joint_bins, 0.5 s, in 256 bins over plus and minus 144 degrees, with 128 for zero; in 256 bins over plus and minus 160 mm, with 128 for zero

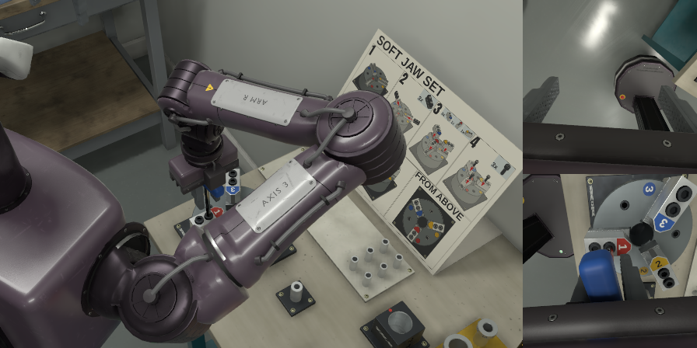R joints 118 27 -109 123 -72 17 120, 367 -68 1041, 0 0 -100, 91 -42 0, 22. L joints -25 145 26 89 -78 48 120, 495 347 1213, 0 0 -100, 0 -100 0, 110. Torso joints 778. Base. Camera -191 -500 1973, 55 31 -78, 51 -86 1

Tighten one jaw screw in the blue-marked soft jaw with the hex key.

130 127 126 128 130 129 136 0 128 128 128 128 128 128 128 255 128 128 128 128
